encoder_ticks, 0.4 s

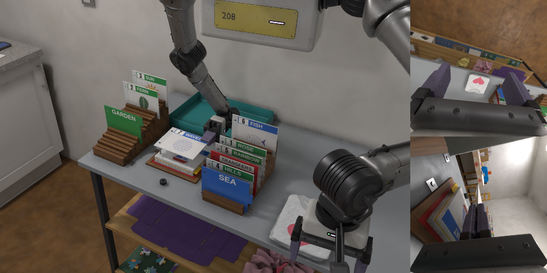R joints -30 14 -75 42 -107 -107 65, -77 -198 91, 99 -12 -6, 6 -1 100, 2. L joints 50 45 -56 95 63 -95 41, 536 290 387, 0 0 -100, 0 -100 0, 94. Torso joints 653. Base. Camera 1016 275 943, -75 -33 -57, -40 92 0
1703,2207,1195,2522,830,832,2787,2,2622,2557,1407,3126,2769,964,2509,94,653,0,0,2048

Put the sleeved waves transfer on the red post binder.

1704,2203,1195,2513,831,832,2791,0,2622,2557,1407,3126,2769,964,2509,94,653,0,0,2048
